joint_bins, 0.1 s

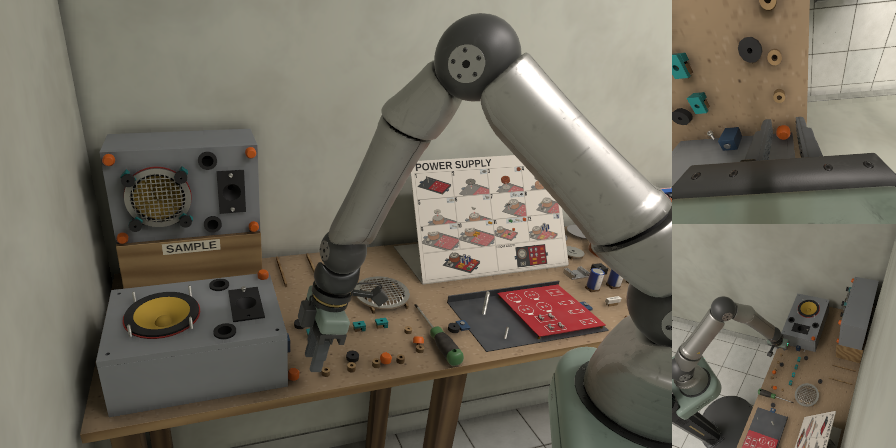R joints 9 43 -2 115 36 17 102, 527 -61 47, 17 12 -98, -55 83 0, 30. Torso joints 565. Base. Camera 295 597 670, 26 -85 -45, -95 -31 4

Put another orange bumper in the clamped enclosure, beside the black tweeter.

124 129 126 124 128 131 131 68 128 128 128 128
